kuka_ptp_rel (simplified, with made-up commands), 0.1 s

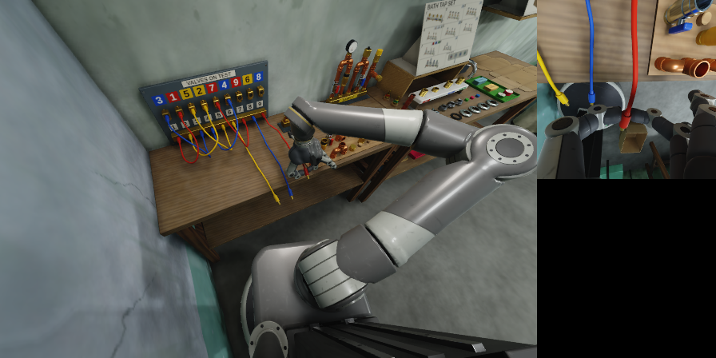R joints 71 63 100 130 -103 109 97, 435 -50 79, -1 -19 -98, 29 -94 18, 8, tips 0 -18 157, 30 106 171, 0 13 159, -30 107 170. Torso joints 634. Base. Camera 10 148 692, 56 -6 -83, -11 -99 0

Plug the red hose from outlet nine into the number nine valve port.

PTP_REL {A1 -0.94, A2 -1.86, A3 1.06, A4 -1.59, A5 0.92, A6 0.67, A7 -6.12}
GRIP(0.0)
SET_index({index_x 0.0, index_y -1.9, index_z 0.9})
SET_ring({ring_x 0.0, ring_y -1.9, ring_z 0.9})
